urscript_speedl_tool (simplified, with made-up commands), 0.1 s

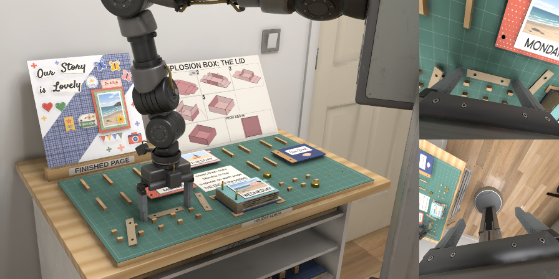R 604 130 1012, 0 100 0, 95 0 -30, 110. L -86 582 1011, 0 100 0, 82 0 57, 110. Base. Camera 1448, 1 37 93, 100 -3 0

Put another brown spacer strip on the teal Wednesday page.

right: speedl(in_tool([0.000, 0.000, 0.000, 0.00, 0.00, 0.00]), a=5)
right: rq_move(0)
left: speedl(in_tool([0.002, -0.001, 0.003, 0.00, 0.00, 0.17]), a=5)
left: rq_move(51)
set_base([0.000, 0.000, 0.00])
